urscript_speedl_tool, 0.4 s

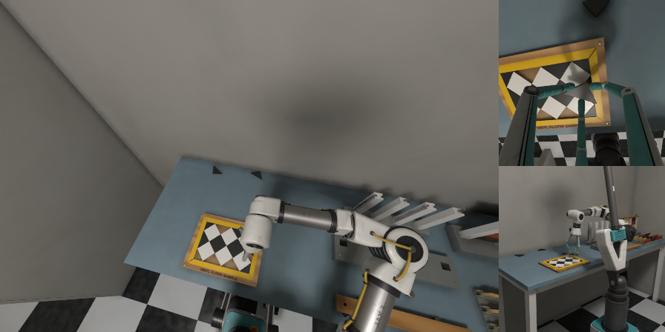R -5 802 139, -8 99 6, 60 10 -79, 33, tips 0 -23 199, 19 11 200, -20 11 199. Base. Camera 861, 0 83 55, 100 0 0

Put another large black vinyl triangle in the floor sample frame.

speedl(in_tool([-0.174, -0.016, 0.029, 0.04, 0.00, -0.85]), a=5)
rq_move(229)
set_thumb([0.000, 0.000, 0.000])
set_index([0.000, 0.000, 0.000])
set_middle([0.000, 0.000, 0.000])
set_base([0.000, 0.000, 0.000])
